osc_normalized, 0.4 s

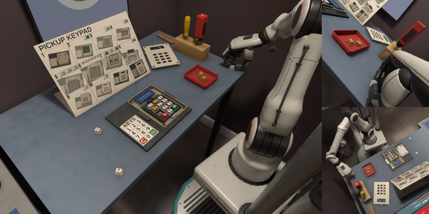R 448 -330 871, 8 4 -100, 89 45 9, 2, tips 24 48 155, 25 83 157, 9 61 105, -14 57 94, -30 55 84. Base. Camera -52 531 1542, 54 -43 -73, -61 -79 1

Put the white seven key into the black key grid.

[0.000, -0.003, 0.036, 0.000, 0.000, 0.000, 1.00, 0.005, 0.040, -0.011, 0.010, -0.034, -0.009, 0.001, 0.000, -0.042, 0.001, -0.001, -0.035, 0.005, 0.007, -0.031, 0.000, 0.000, 0.000]
